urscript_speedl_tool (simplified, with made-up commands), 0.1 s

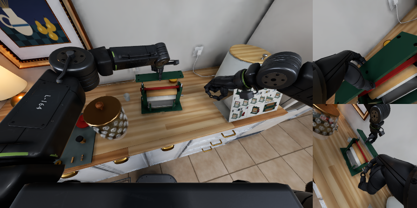R 231 328 297, -1 100 2, -60 -2 80, 4, tips 14 26 91, 16 49 92, 5 37 56, -9 35 50, -18 34 45. L 17 389 524, 1 100 1, 13 1 -99, 55, tips 12 -5 105, 20 -72 105, 5 -72 105, -9 -36 47, -18 -35 43. Base. Head 0 52. Camera 658, 0 79 61, 100 0 0

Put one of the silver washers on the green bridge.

right: speedl(in_tool([-0.011, 0.005, 0.005, 0.00, 0.00, 0.00]), a=5)
right: rq_move(255)
right: set_thumb([0.000, 0.000, 0.000])
right: set_index([0.000, 0.000, 0.000])
right: set_middle([0.000, 0.000, 0.000])
right: set_ring([0.000, 0.000, 0.000])
right: set_little([0.000, 0.000, 0.000])
left: speedl(in_tool([0.006, -0.009, 0.006, 0.00, 0.00, 0.00]), a=5)
left: rq_move(129)
left: set_thumb([0.000, 0.000, 0.000])
left: set_index([0.000, 0.000, 0.000])
left: set_middle([0.000, 0.000, 0.000])
left: set_ring([0.000, 0.000, 0.000])
left: set_little([0.000, 0.000, 0.000])
set_base([0.000, 0.000, 0.00])
set_head([0.00, 0.00])
